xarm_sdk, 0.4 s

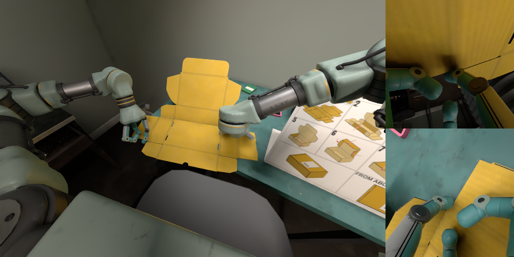R 516 -59 12, 61 -22 -76, -79 -3 -62, 10, tips 0 -2 147, 16 9 108, -16 9 108. L 336 313 7, -33 -34 -88, 49 -86 15, 10, tips 0 -1 146, 16 -10 108, -17 -9 108. Base. Head 17 49. Camera 99 25 442, 63 19 -75, 30 -96 0
right.set_servo_cartesian([516.2, -59.1, 12.0, -141.1, -11.2, -96.4])
right.set_gripper_position(61)
right.move_thumb(0.0, -2.1, 147.3)
right.move_index(16.2, 9.2, 108.3)
right.move_middle(-16.3, 9.2, 108.2)
left.set_servo_cartesian([336.5, 312.6, 7.2, 170.5, 26.6, 25.4])
left.set_gripper_position(59)
left.move_thumb(0.0, -0.8, 146.3)
left.move_index(16.0, -9.7, 108.2)
left.move_middle(-16.8, -9.5, 108.0)
base.move(0.0, 0.0, 0.0)
head.move(17.2, 48.8)

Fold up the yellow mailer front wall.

right.set_servo_cartesian([465.1, -63.9, 11.0, -141.4, -11.3, -96.4])
right.set_gripper_position(68)
right.move_thumb(0.0, 3.7, 144.4)
right.move_index(16.2, 9.3, 108.2)
right.move_middle(-16.3, 9.3, 108.2)
left.set_servo_cartesian([364.5, 337.9, 6.3, 170.6, 26.7, 25.4])
left.set_gripper_position(62)
left.move_thumb(0.0, 0.6, 147.0)
left.move_index(16.2, -10.1, 108.8)
left.move_middle(-16.9, -9.5, 107.9)
base.move(0.2, 0.2, 0.0)
